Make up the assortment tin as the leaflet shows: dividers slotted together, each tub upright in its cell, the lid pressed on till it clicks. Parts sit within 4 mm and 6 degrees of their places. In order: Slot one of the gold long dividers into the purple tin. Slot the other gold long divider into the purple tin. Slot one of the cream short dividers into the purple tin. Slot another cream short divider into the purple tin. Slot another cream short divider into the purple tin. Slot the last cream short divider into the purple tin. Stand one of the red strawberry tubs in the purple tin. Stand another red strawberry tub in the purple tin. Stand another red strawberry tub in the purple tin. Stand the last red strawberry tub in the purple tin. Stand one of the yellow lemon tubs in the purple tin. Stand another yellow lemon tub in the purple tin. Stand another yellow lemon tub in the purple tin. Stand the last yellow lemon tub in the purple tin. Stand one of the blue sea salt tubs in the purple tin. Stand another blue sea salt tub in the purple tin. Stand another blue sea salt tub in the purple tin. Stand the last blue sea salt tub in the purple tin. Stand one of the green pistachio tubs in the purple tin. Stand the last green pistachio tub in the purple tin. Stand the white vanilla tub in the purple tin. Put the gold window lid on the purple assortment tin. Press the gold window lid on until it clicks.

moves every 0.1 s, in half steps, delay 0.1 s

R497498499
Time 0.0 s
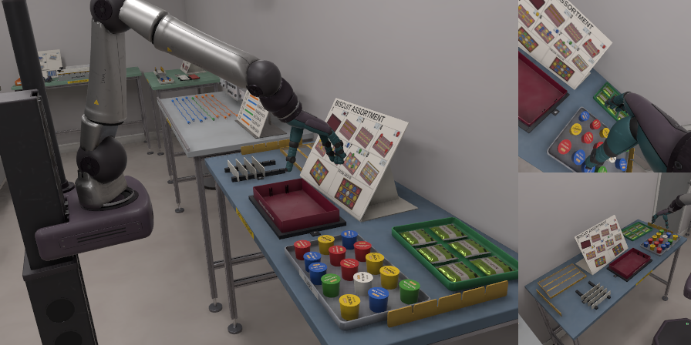C520 R527589515500600500592500540096t515488623i521606624m504606625r487607622l472604602e426497519

hold
Ri501500500r500489501l500498501
Ri502500500m501500500r500458494l502476507
Rm502500500r502437467l506446496
Rm502500500r503449447l507439468
Ri501500500r502476456l505461455
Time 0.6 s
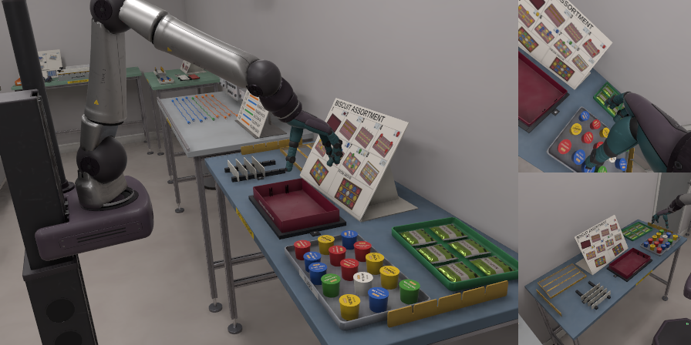C520 R527589515500600500592500540096t515488623i523605624m505606625r488563614l474577609e426497519

Rr501496479l501489465
Rl500501483
Rr500500498
Rr500501496l501500497 B504497497
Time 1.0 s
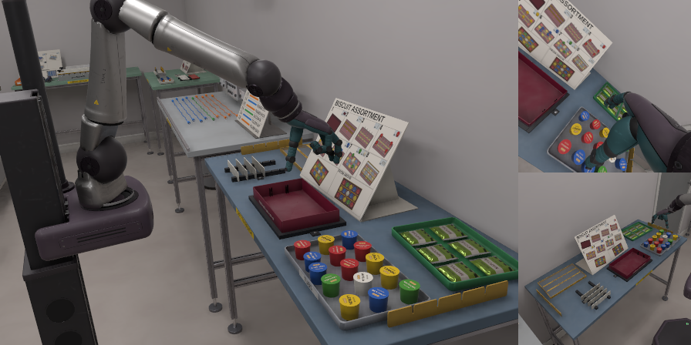C520 R527589515500600500592500540096t515488623i524605624m506606625r490539570l478539562e426497519

B515489491
Rr500500498 B528480483
R508504497r500500499 B538472478
B540470476
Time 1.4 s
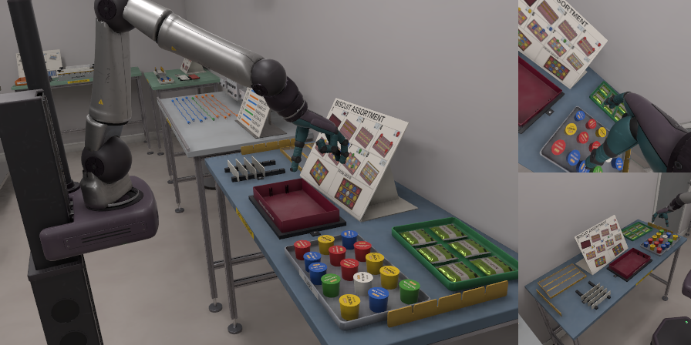C520 R535588509500600500593500537096t515488623i524605624m506606625r490540567l479539560e438498515

B536473478
B525482484
B511492493
hold
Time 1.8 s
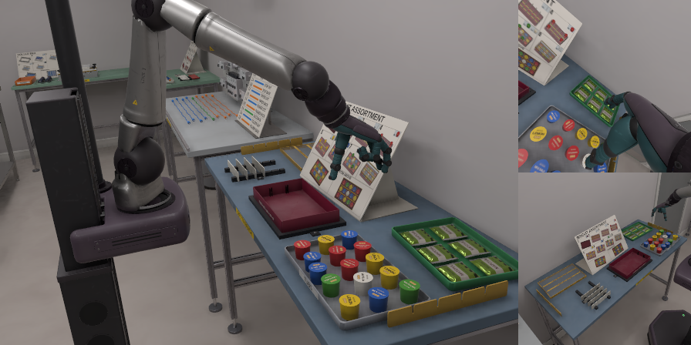C520 R552589496499600500595501532096t515488623i524605624m506606625r490540566l479539560e451497509

hold
hold
hold
hold
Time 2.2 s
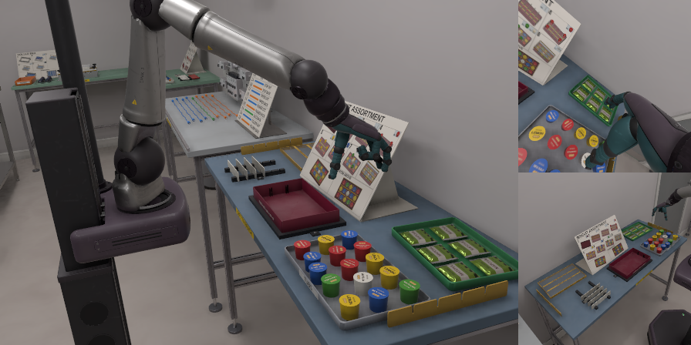C520 R551589497500600500595500532096t515488623i524605624m506606625r490540566l479539560e451498509

hold
hold
R505506490500510500500t500505501i500493501m500494500
R516516480500522500500t500512501i500485501m500488500
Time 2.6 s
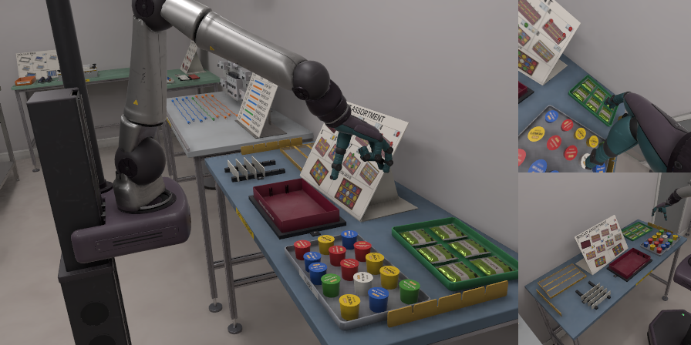C520 R551589497500600500595500531096t515489623i524604625m506605625r490540566l479539560e451498509

R531532460500542500500t500512501i500486501m500488500
R545544445500558500500t500513500i500489500m500488500
R554552434500570500500t500512500i500489500m500488500
R561556429499576498500t500513500i500489500m500488500
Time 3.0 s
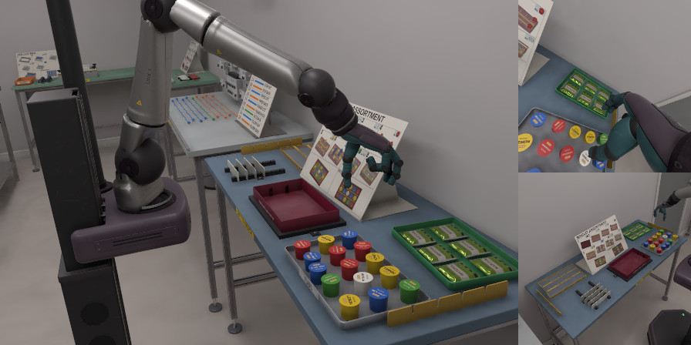C520 R557595489499600501600501504067t515505624i524586626m506589625r490540566l479539560e458500510

R563556429499578498500t500513500i500489500m500488500
R562558427497578499500t500511500i500488500m500488500
R562558427497580499500t500510500i500488500m500488500
R562558427497580499500t500509500i500487500m500488500
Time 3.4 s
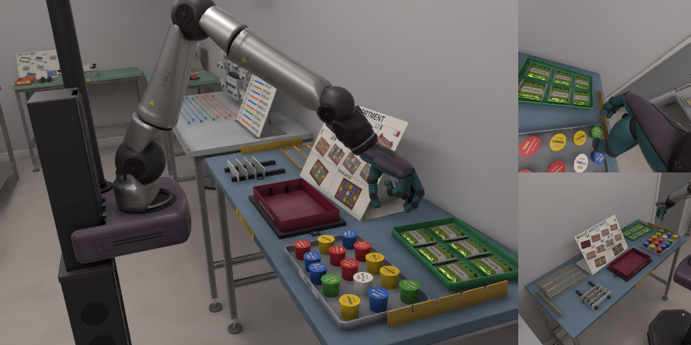C520 R568604478499600501593501463038t515519624i524571626m506574625r490540566l479539560e473507519

R563556429497580499500t500509500i500494500m500489500
R561556429497578499500t500509500i500495500m500495500
R562562427497578499500t500503500m500496500
R560570427497578499500t500504500
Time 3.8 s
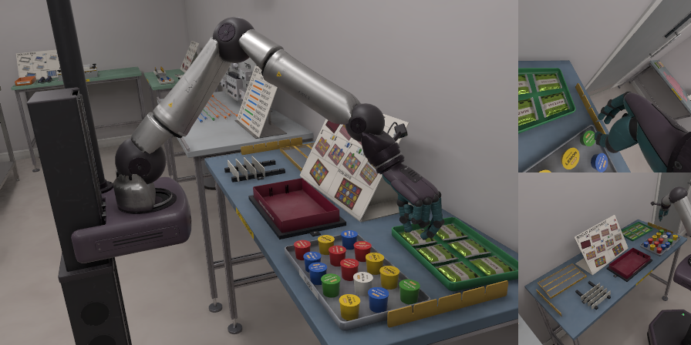C520 R576613468499600501572501431020t515529625i524564626m506564626r490540566l479539560e487519528

R559584432497576499500t500503499i500497499m500497499l500500499
R554592440497568499500t500502500i500500499m500499500
R536586456497550499500
R520570472497530499500i500501500
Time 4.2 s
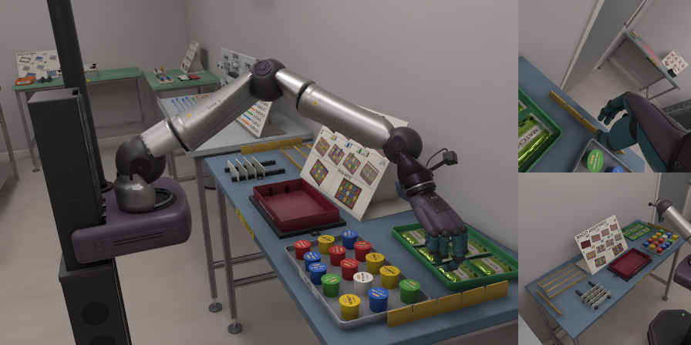C520 R587627457500600500536500407016t515531624i524562625m506562625r490540566l479539559e507548533

R506546487
R501526496l500500501
R500512500500502500500
hold
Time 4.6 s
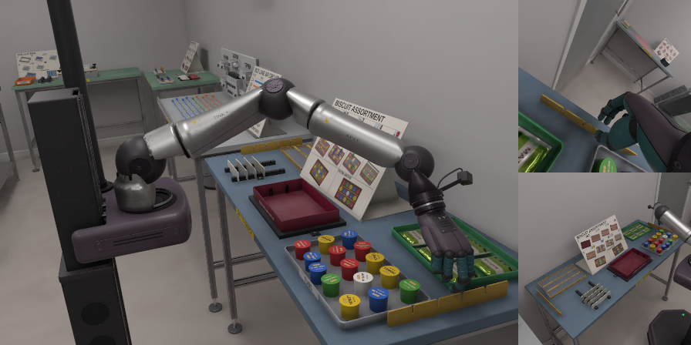C520 R588634455500600500531500405016t515531625i524562625m506562626r490540566l479539560e509554532

hold
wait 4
R496498499
hold
R496496499
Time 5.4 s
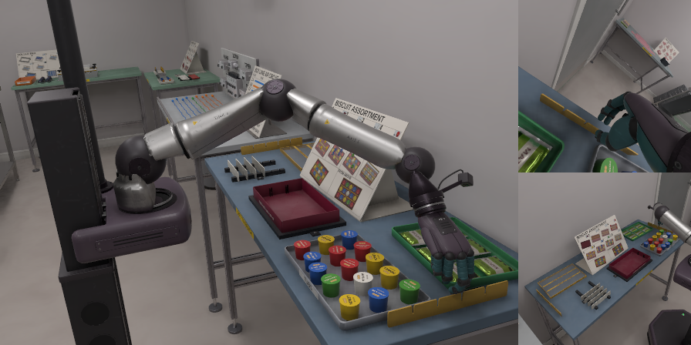C520 R588634455500600500530500405016t515531625i524562625m506562626r490540566l479539560e509554532

hold
hold
hold
R496508499
R496518499
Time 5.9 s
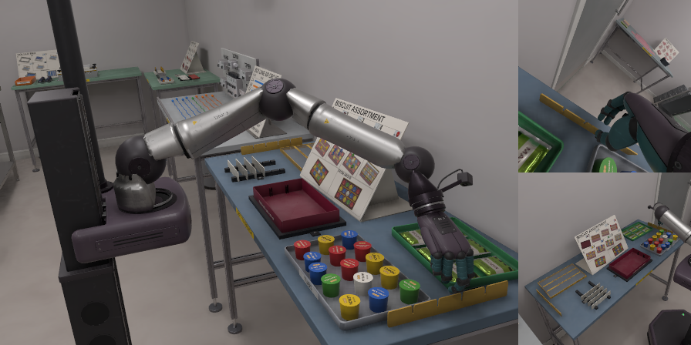C520 R588634455500600500530500405016t515531625i524562625m506562626r490540566l479539560e509554532

R496532499499498498500
R496538499
R496536499
R498528501e508526504
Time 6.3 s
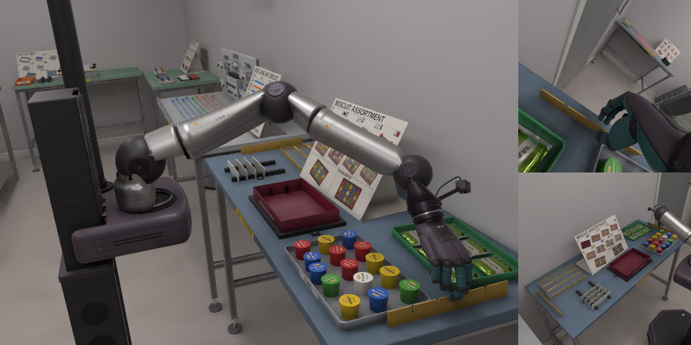C520 R587638455500600500531500405016t515531625i524562625m506562626r490540566l479539560e510556532

R498516501
R498508501500500500500
R498502501
hold
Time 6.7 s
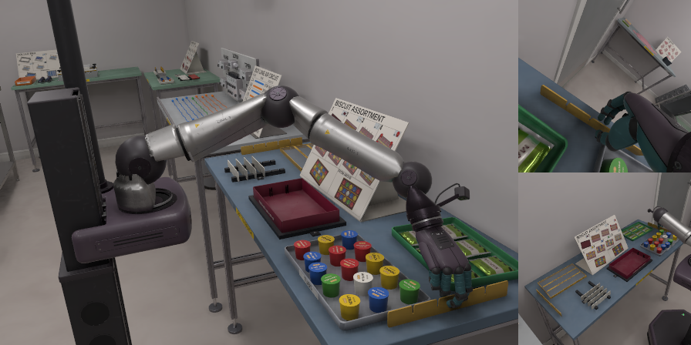C520 R587642455500600500531499405016t515531625i524562625m506562626r490540566l479539560e511559532

hold
Rt500506500i500496501m500495500
hold
Ri500495500m500494500
Rt500505500i500493500m500494500
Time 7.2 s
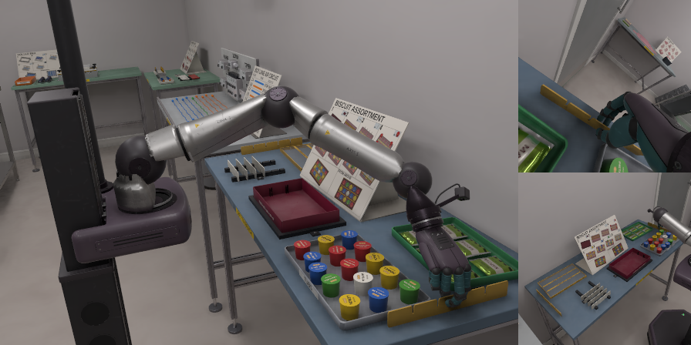C520 R587642455500600500531500405006t515536625i524558626m506557626r490540566l479539560e511559532

Rt500505500i500493500m500494500
Rt500505500i500494500m500495500
R498496501t500503499i499496499m500498499
R498484501t501510496i498495497m500496497r500500498l500500498
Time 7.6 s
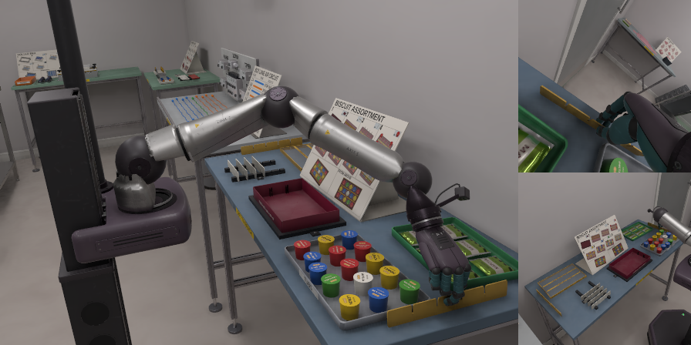C520 R587641455500600500531500405000t515538625i524553627m506553626r490540566l479539560e511559532

R498466501t502516493i498492496m499493495r500500497l501500497
R496434501t502518492m499492495
R493412511500496500500t502517494i498491497m499492496r500500497l501501497
R478412541500486500500r500500497
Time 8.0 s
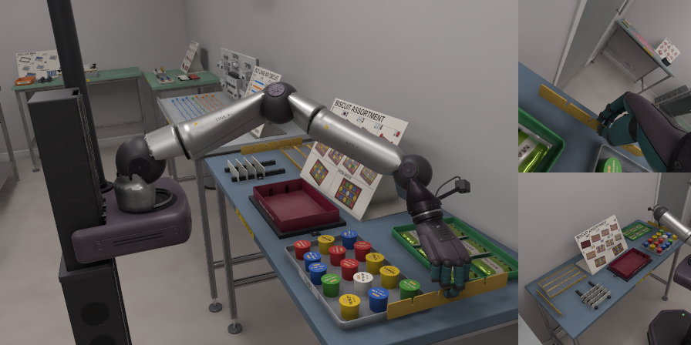C520 R587634455500600500532499405000t515540624i524553626m506553625r490540563l479539557e509554533

R459430579500472500500l500500498
R441456614500462500500r500500497l500500498
R432476637500454500500
R427490647500450500500i498491496r500501497l500501498
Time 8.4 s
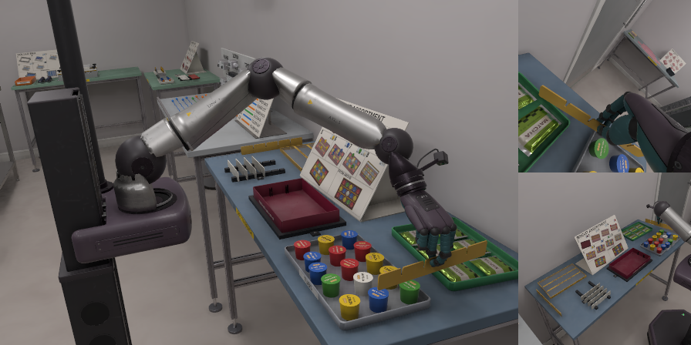C520 R580625470501600500548499412000t515540624i524552626m505553625r490540560l479540554e499539543

R424498650501448502500
R424500650501448502500r500501498l500501498
R424500650501448502500
R424500650500448500500
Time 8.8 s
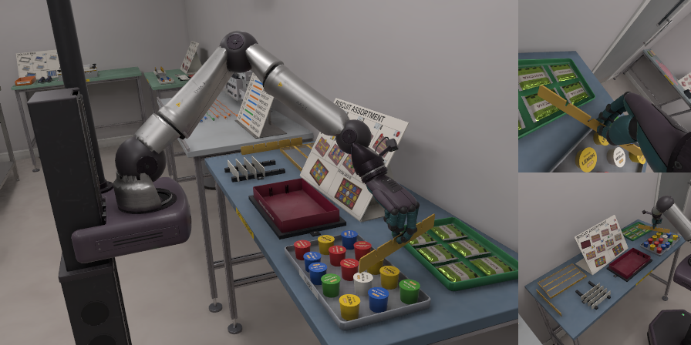C520 R568624494501600500570499429000t515540624i524552626m505553625r490541557l478541552e484524551

R423500648500448500500r499501499l500501499
R424500650500448500500
R425498647501448502500
R425498649501448502500r500502499
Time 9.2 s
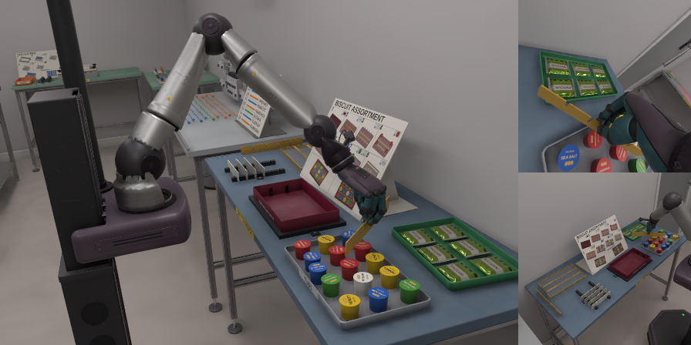C520 R558625515501600499586499449000t515540624i524552626m505553625r490542556l478542551e473516553

R425498647503448501500
R425500647503448501500
R425500647503448501500
R425500647500448500500
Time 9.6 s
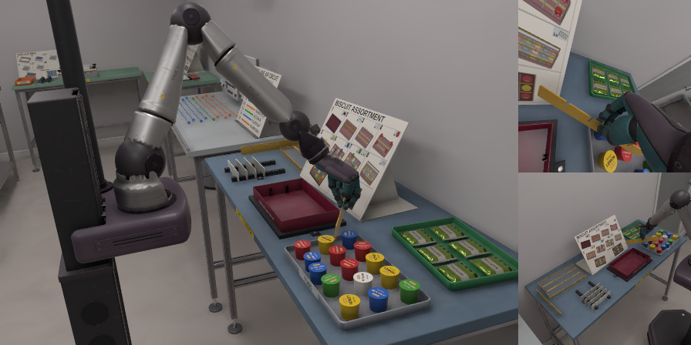C520 R546625538500600500597500475000t515540624i524552626m505553625r490543556l478542551e460509554

R424500650500448500500
R425498647500448500500
R426500645501450502500
R429502640503452501500
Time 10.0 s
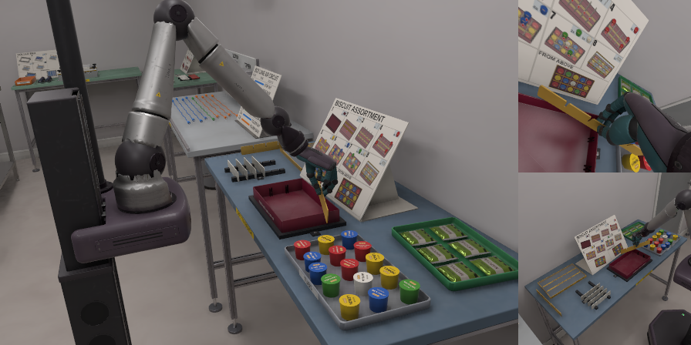C520 R533625565500600499600500507000t515540624i524552626m505553625r490543556l478542551e449506555

R434506630503454501500
R446510602502464499500
R461512572500474500500
R477512539
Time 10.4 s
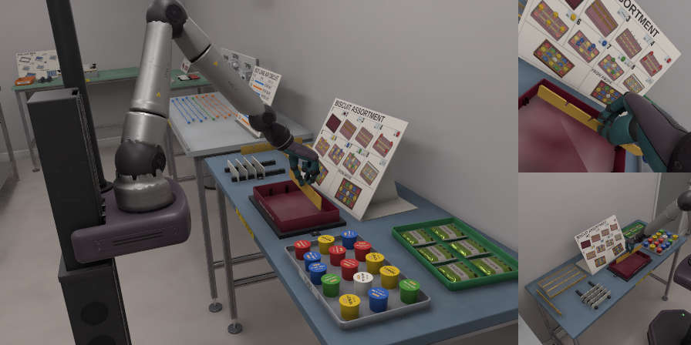C520 R524626583500600500596500528000t515540624i524552626m505553625r490543556l478542551e446506556

R489510518
R495506504
R497504499502498499500
hold
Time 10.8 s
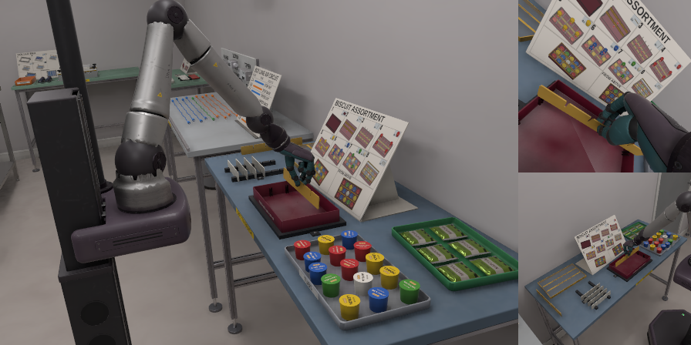C520 R523628586500600499595500531000t515540624i524552626m505553625r490543556l478542551e446506557

hold
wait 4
R501498496
hold
hold
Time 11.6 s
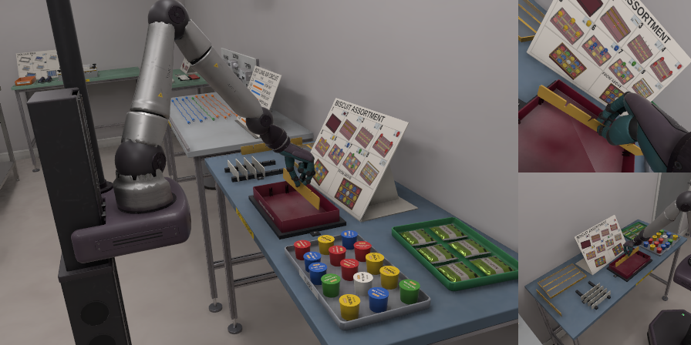C520 R523628586500600500595500531000t515540624i524552626m505553625r490543556l478542551e447506557

R499498496
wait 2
R499504498502504493500
R502512499501506485500
R500520500t501517493
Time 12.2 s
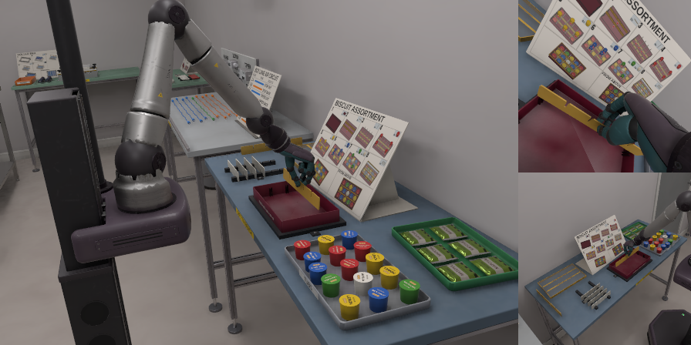C520 R523628586501600500595499531000t515540624i524552626m505553625r490543556l478542551e447506557

R499526498
R499530496
R501534496501500497500
R499536498
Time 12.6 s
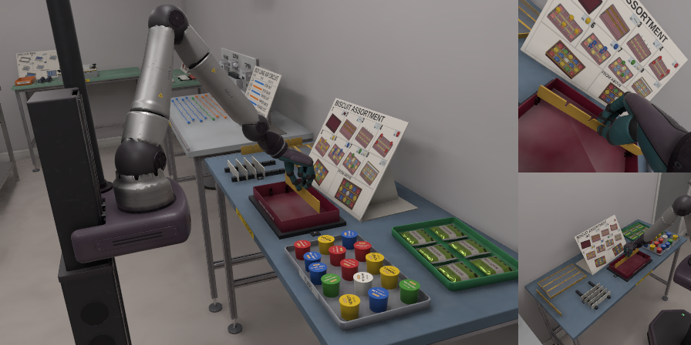C520 R523632586507600500596493529000t515540624i524552626m505553625r490543556l478542551e445510563

R499538498
R497536499
R499530496
R499522498
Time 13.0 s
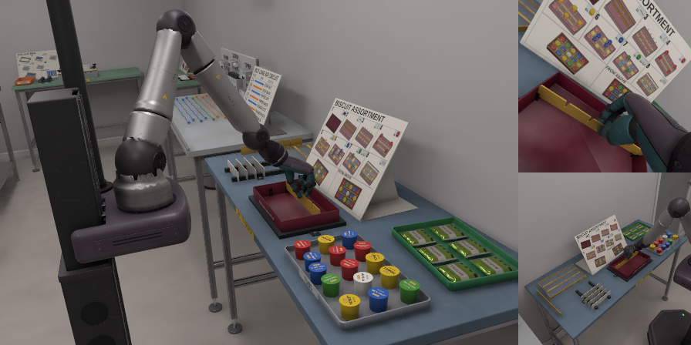C520 R523639586508600501595493529000t515540624i524552626m505553625r490543556l478542551e450514567

hold
R499506498
hold
hold
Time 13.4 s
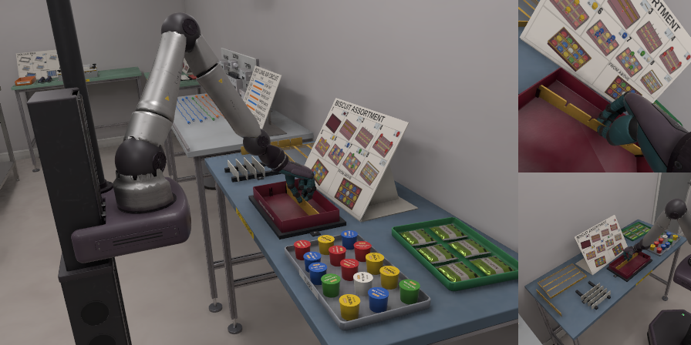C520 R523641586508600501595492529000t515540624i524552626m505553625r490543556l478542551e451515568

Rt501513495i498493497m500493496
Rt500504499i499498499m500498499
Rt500499500i500501500m500501500
Rt500497500i500503500m500503500
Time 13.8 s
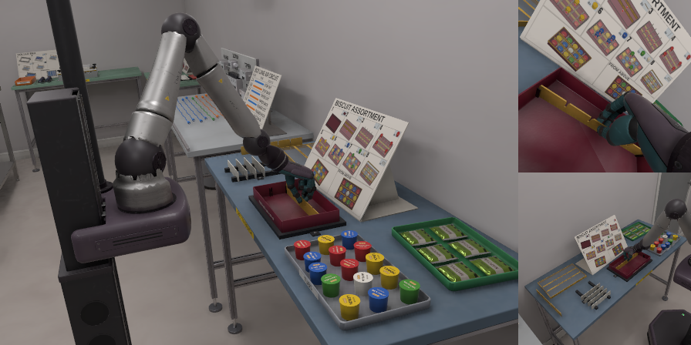C520 R523641586508600501595492529000t515539624i524553626m506554626r490543556l478542551e451515568

Rt500495500i500505500m500505500
Rt500491500i500511500m500509500r500498504l501498503
Rt500494500i500508500m500507500r500499504l500499503
Ri500504500r500498507l500499504
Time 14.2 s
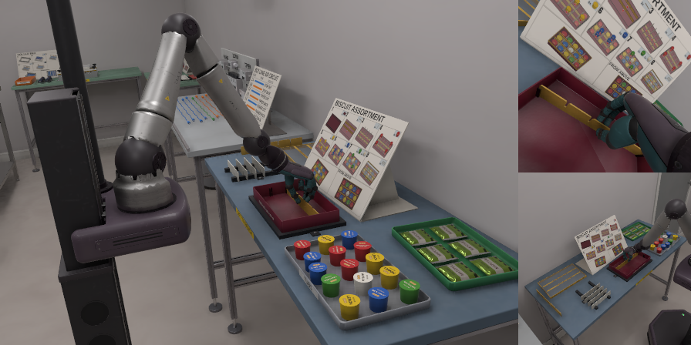C520 R523641586508600501595493529013t515533624i524561626m506560625r490542558l478541552e451515568

Rr500500504l500499502
Rm501500500r500500504l501498504
R499496496r500500502
R499488496r500500502l501499503
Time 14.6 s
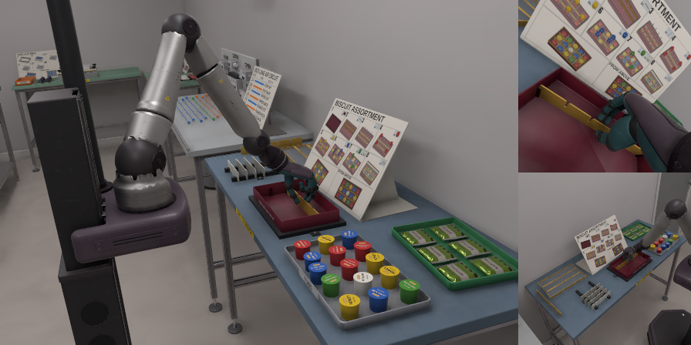C520 R523641586508600501595492529016t515531624i524562626m506563625r490541564l479539557e451515568

R499476496
R499456498r500499501l500500502
R499440498r500499501
R497440499
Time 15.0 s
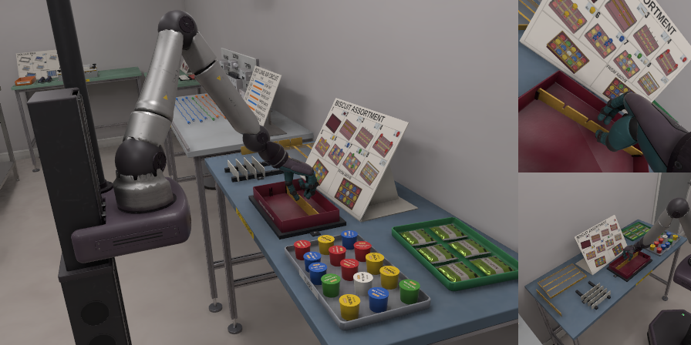C520 R523636586508600501595492529016t515531624i524562626m507563625r490540565l479539560e448512565

R497452499r500500501
R497470497
hold
hold
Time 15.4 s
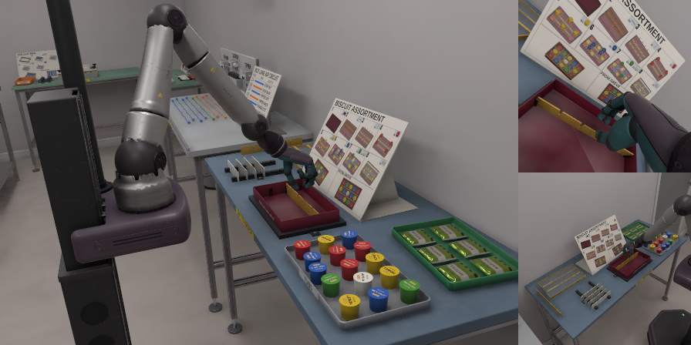C520 R523630586508600501595492529016t515531624i524562626m507563625r490540566l478539560e444509562

R499498498
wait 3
B500501500
B501506500
B504517500
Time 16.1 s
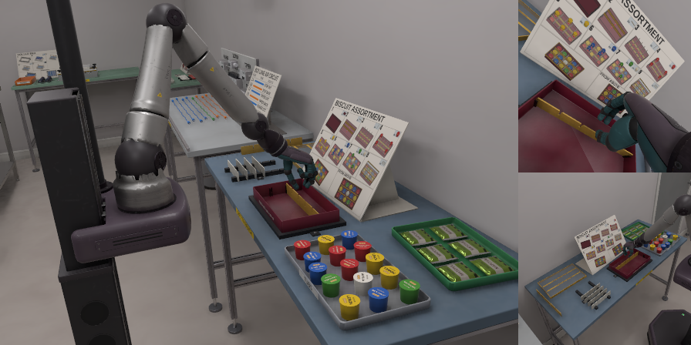C520 R523629586508600501595492529016t515531624i524562626m507563625r490540566l478539560e444509563

B507530499
B509541499
B511551499
B513558499
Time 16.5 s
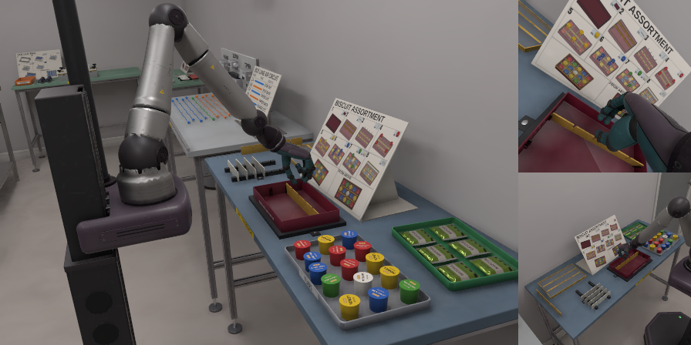C520 R522629602508600501595492529016t515531624i524562626m507563625r490540566l478539560e442509579

B514563499
B515565499
B515565499
B514562499
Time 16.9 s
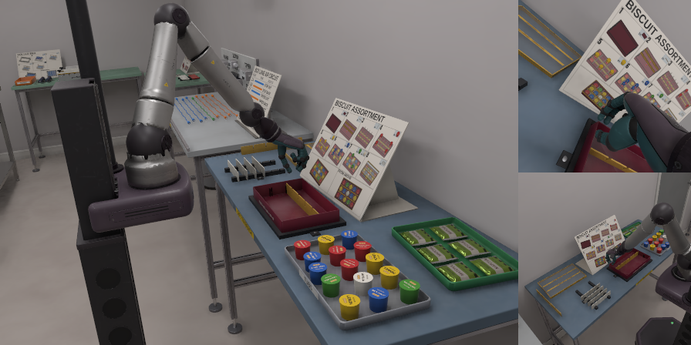C520 R519630630508600501596492529016t515531624i524562626m507563625r490540566l478539560e440509606

B513556499
B511548499
B509539499
B506528499
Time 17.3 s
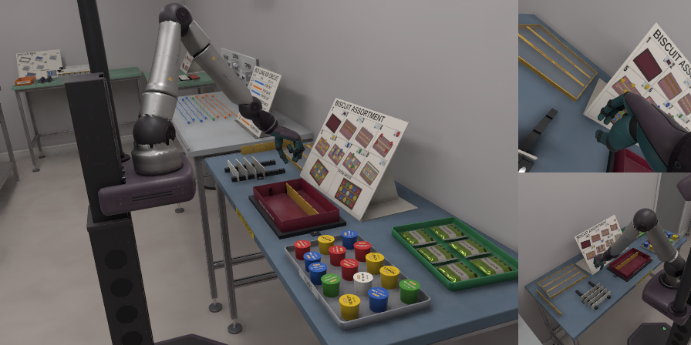C520 R517630651508600500596493528016t515531624i524562626m507563625r490540566l478539560e438508627

B504516500
hold
hold
hold
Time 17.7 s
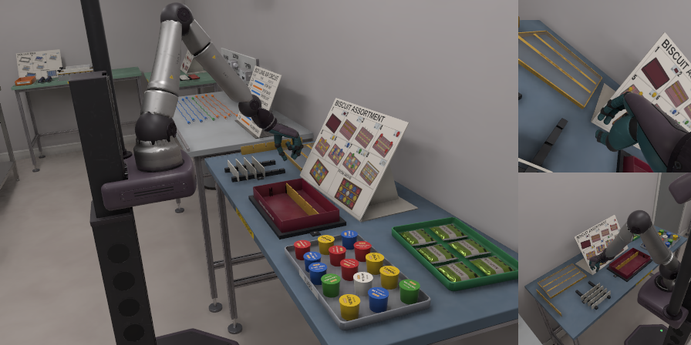C520 R517629654508600501596492528016t515531624i524562626m507563625r490540566l478539560e438508631

hold
hold
hold
hold
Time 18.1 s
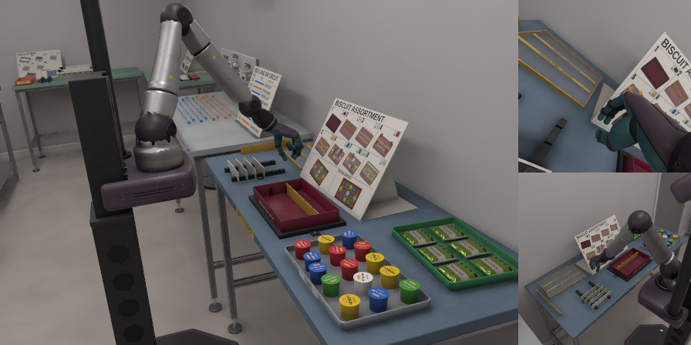C520 R517630655508600501596492528016t515531624i524562626m507563625r490540566l478539560e438509632

R494498515500490500500
R491498537500478500500
R485498575498460501500
R480498606499444503500
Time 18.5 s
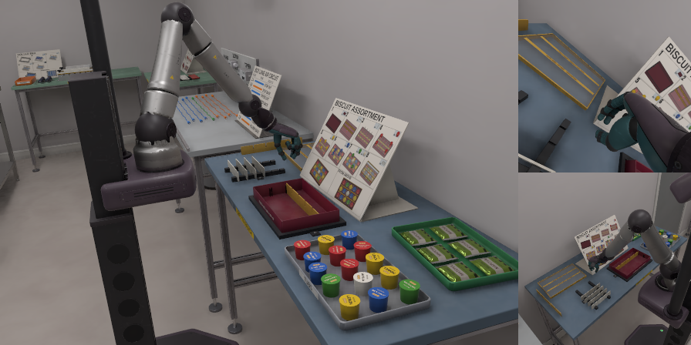C520 R516630658507600501594493534016t515531624i524562626m507563625r490540566l478539560e438508631

R475498628497432503500
R472498638499426503500
R470496643499424503500
R470496643499422503500
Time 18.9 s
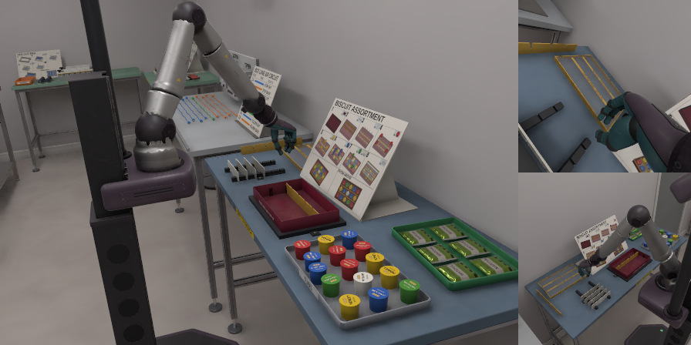C520 R513630678505600501576495565016t515531624i524562626m507563625r490540566l478539560e448508626

R470496645499422503500
R472494644499422503500
R472492644501424504500
R474492644501424504500
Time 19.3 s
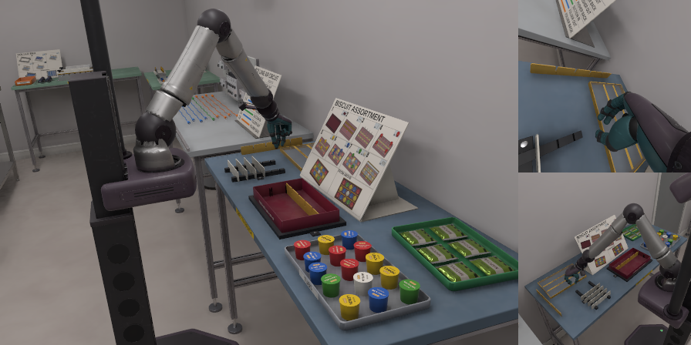C520 R508630701504600500542498591016t515531624i524562626m507563625r490540566l479539560e466515620

R474492644501424504500
R474494644501424504500
R473500642499424504500
R475506633499428504500
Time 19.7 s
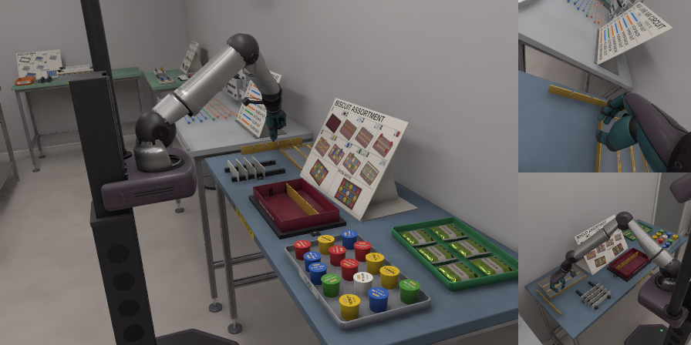C520 R503630727501600500496500600016t515531624i524562626m507563625r490540566l478539560e489539622

R480514604499442503500
R485520570501460502500
R491518537501478502500
R495512516
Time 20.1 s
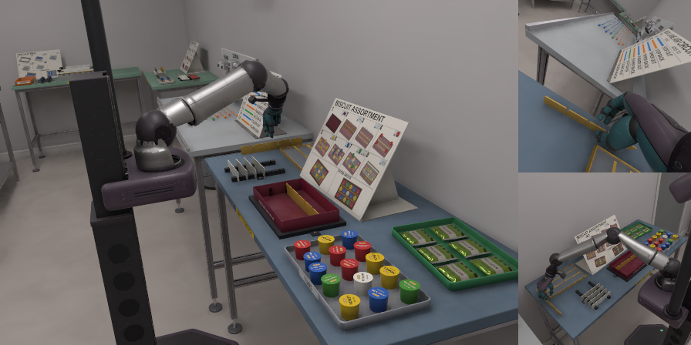C520 R500632742500600500470500595016t515531624i524562626m507563625r490540566l478539560e490557634

R497506505502496499500
hold
hold
R499500496
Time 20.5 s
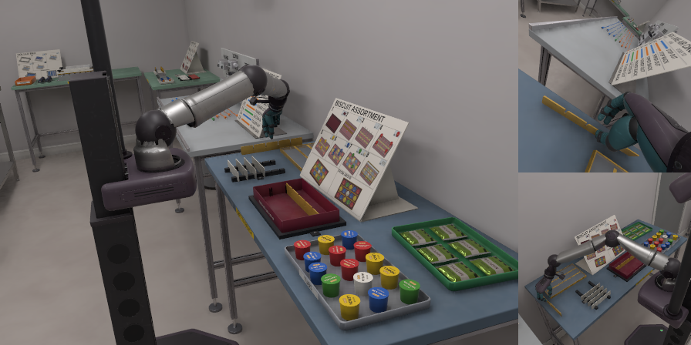C520 R500633743500600500468500595016t515531624i524562626m507563625r490540566l478539560e490558635

R499500496500500500500
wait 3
R502506499
R506516500
R509530501
